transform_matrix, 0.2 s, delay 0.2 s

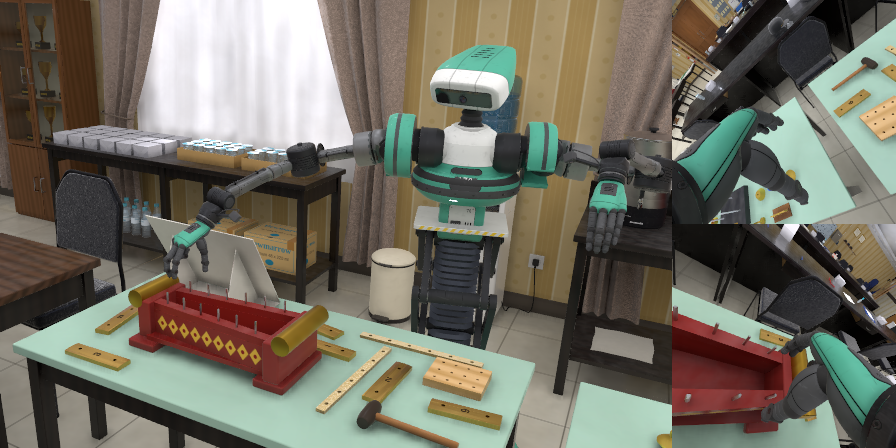R 410 -734 203, 7 -5 -100, 81 -57 8, 87, tips 15 -5 124, 23 94 125, 6 99 125, -10 40 66, -21 39 59. L 437 300 414, -1 0 -100, -97 24 1, 96, tips 15 12 123, 21 -106 124, 4 -106 125, -13 -107 122, -28 -104 102. Base. Camera 1902 -36 867, -94 -18 -30, -20 98 4
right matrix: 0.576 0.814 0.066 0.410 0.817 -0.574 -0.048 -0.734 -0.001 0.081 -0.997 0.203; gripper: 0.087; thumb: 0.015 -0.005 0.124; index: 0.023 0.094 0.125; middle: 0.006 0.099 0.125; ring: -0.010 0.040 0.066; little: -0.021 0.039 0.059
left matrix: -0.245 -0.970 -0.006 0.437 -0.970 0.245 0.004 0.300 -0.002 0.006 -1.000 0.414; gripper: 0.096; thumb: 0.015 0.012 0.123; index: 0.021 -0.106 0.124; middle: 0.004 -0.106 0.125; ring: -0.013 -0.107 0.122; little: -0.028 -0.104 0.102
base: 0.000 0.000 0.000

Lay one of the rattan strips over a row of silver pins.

right matrix: 0.741 0.670 0.047 0.469 0.671 -0.739 -0.049 -0.689 0.002 0.067 -0.998 0.204; gripper: 0.049; thumb: 0.015 0.017 0.124; index: 0.023 0.075 0.125; middle: 0.006 0.079 0.125; ring: -0.010 0.041 0.066
left matrix: -0.245 -0.970 -0.006 0.437 -0.970 0.245 0.003 0.300 -0.002 0.007 -1.000 0.414
